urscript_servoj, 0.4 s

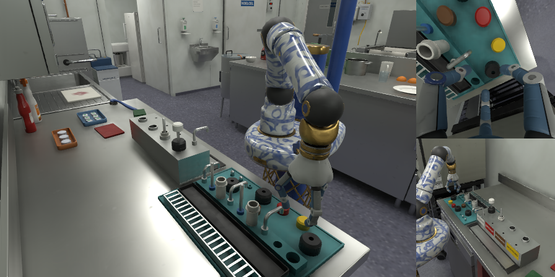R joints -19 42 29 79 -22 64 -55, 491 329 1010, 0 0 -100, -28 96 0, 60, tips 0 -38 147, 33 19 147, -33 19 147. Torso joints 586. Base. Camera 993 511 1429, -64 -63 -43, -70 72 -1
servoj([-0.3340, 0.7393, 0.5119, 1.3823, -0.3781, 1.1195, -0.9534])
rq_move(148)
set_thumb([0.000, -0.038, 0.147])
set_index([0.033, 0.019, 0.147])
set_middle([-0.033, 0.019, 0.147])
set_torso([0.586])
set_base([0.000, 0.000, 0.0000])

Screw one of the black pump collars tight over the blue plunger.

servoj([-0.4063, 0.8555, 0.4962, 1.3063, -0.4187, 1.0771, -0.9476])
